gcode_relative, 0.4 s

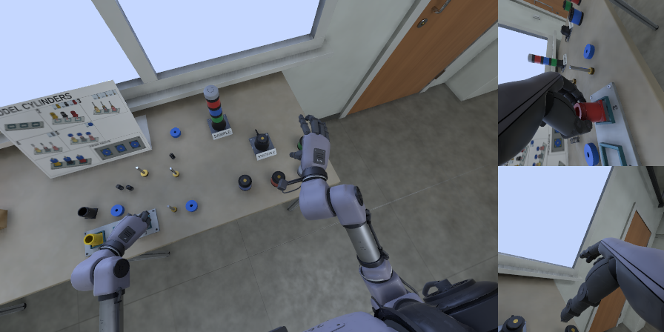R 457 -266 1124, 72 -12 -68, 57 -46 68, 96, tips 15 -12 123, 26 105 124, 5 106 125, -16 106 122, -40 102 103. L 428 327 911, 53 24 -81, -42 91 -1, 30, tips 15 -23 124, 22 -69 125, 5 -67 125, -12 -43 56, -28 -40 51. Base. Camera 213 -19 1685, 34 -12 -93, -34 -94 0

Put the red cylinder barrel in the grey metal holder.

T2 G91 G1 X0.0 Y-0.2 Z-2.1 A-0.4 B1.6 C-0.2 S15.3
